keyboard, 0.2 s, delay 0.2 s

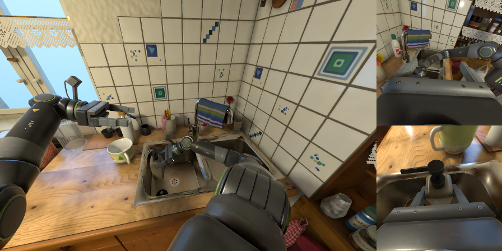R -169 538 476, -82 56 -11, -14 0 99, 62. L -204 201 377, 96 22 19, 22 -12 -97, 110. Camera 555, 0 54 84, 100 0 0

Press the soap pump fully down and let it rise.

R> x10
